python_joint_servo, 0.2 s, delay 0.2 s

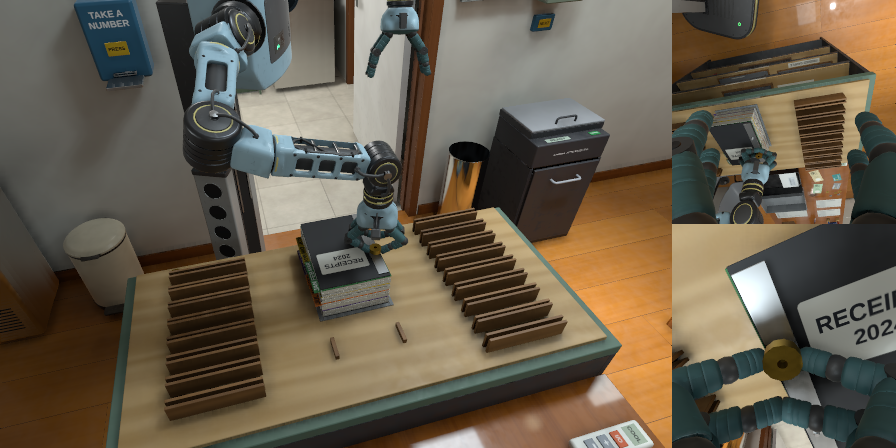R joints 24 74 -44 102 71 -76 -160, 408 -406 101, 0 0 -100, -100 -6 0, 17, tips 19 -17 107, 19 16 109, -19 4 100, -19 -6 101. L joints 117 13 -100 95 -64 71 91, 418 -71 372, 5 -22 -97, 97 23 0, 112, tips 19 66 131, 19 -66 131, -19 -66 131, -19 66 131. Torso joints 845. Base. Camera 449 -1105 768, -14 75 -65, 99 16 -2
right.servo_j([0.426, 1.296, -0.761, 1.781, 1.246, -1.325, -2.796])
right.gripper.move(0.017)
right.move_thumb(0.019, -0.017, 0.107)
right.move_index(0.019, 0.016, 0.109)
right.move_middle(-0.019, 0.004, 0.100)
right.move_ring(-0.019, -0.006, 0.101)
left.servo_j([2.045, 0.234, -1.750, 1.657, -1.121, 1.243, 1.591])
left.gripper.move(0.112)
left.move_thumb(0.019, 0.066, 0.131)
left.move_index(0.019, -0.066, 0.131)
left.move_middle(-0.019, -0.066, 0.131)
left.move_ring(-0.019, 0.066, 0.131)
torso.move(0.845)
base.move(0.000, 0.000, 0.000)

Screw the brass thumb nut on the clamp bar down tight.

right.servo_j([0.423, 1.221, -0.690, 1.691, 1.221, -1.383, -1.840])
right.gripper.move(0.002)
right.move_thumb(0.019, -0.004, 0.099)
right.move_index(0.019, -0.006, 0.092)
right.move_middle(-0.019, -0.006, 0.096)
right.move_ring(-0.019, 0.002, 0.096)
left.servo_j([2.044, 0.233, -1.750, 1.656, -1.121, 1.243, 1.591])
